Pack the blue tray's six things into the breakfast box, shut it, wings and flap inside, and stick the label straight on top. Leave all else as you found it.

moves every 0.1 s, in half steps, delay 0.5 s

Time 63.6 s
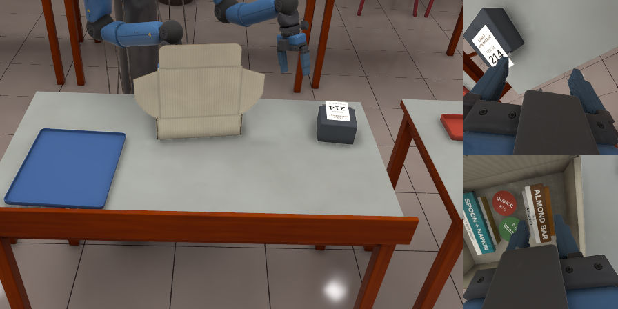C539 R465737608504595469401500485041e397703667 L566722633522594474440534572094e507699705

B498502497
B494507488
B488513474
B481520461
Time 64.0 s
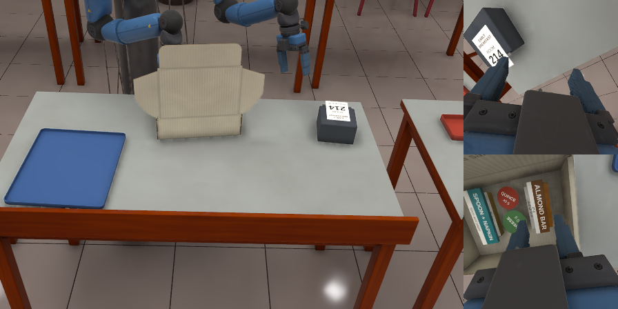C539 R465733609504595470401499485041e397703666 L566722633522594474440534572094e507699705

B476526451
B472530443
B470533436
B468535432
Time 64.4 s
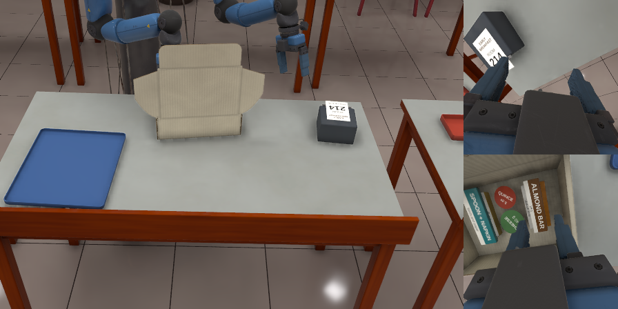C539 R463734610503595470401500487041e397703669 L565722632521594473441534574094e507699705

B468536432
B470535434
B472532438
B475528446
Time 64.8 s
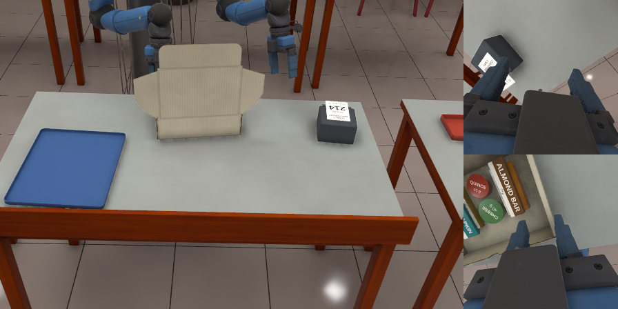C539 R448733626498595469400500506041e395703696 L553722628516594470456534583094e510699710

B479522456
B485516467
B491510479
hold
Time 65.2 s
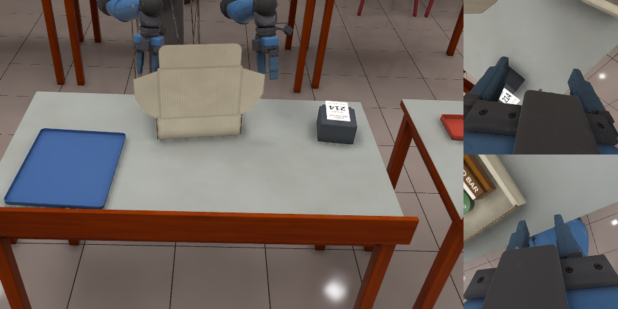C539 R437733645491595470404500526041e398703724 L539722625509594467474534590094e514699714

hold
hold
hold
L501498502
